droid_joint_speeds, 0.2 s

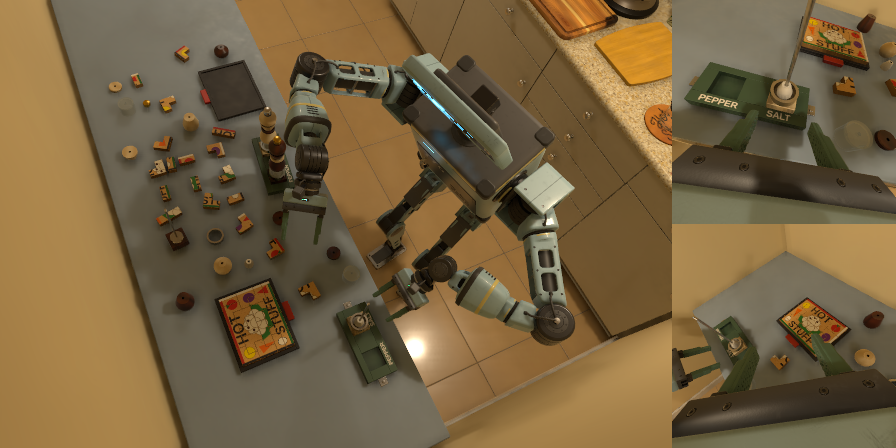R joints 134 34 -94 93 -90 47 18, 640 -59 267, 55 54 -64, 71 -70 2, 73. L joints 112 58 -100 134 -151 65 79, 518 195 76, 75 -16 -64, -22 -98 0, 70. Torso joints 408. Base. Camera 1020 359 1514, -35 -28 -90, -77 62 10

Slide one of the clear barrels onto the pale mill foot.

[0.00, 0.01, 0.00, 0.01, 0.00, 0.00, 0.01, 0.33, -0.12, -0.40, 0.10, 0.28, -0.12, 0.77, 0.52, 0.36, 0.000, 0.000, 0.000, 0.00]
